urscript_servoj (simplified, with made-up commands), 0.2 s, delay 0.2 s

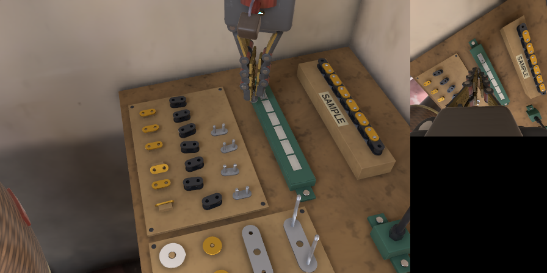R joints 6 31 27 92 1 30 -45, 598 -61 833, -1 1 -100, 62 -79 -1, 4. Torso joints 246. Base. Camera 249 -407 1281, 37 53 -76, 78 -62 -6
servoj([0.1124, 0.5363, 0.4792, 1.6064, 0.0135, 0.5221, -0.7909])
rq_move(248)
set_torso([0.246])
set_base([0.000, 0.000, 0.0000])

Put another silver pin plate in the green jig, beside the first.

servoj([0.1296, 0.5892, 0.4684, 1.5420, 0.0110, 0.5402, -1.2503])
rq_move(255)
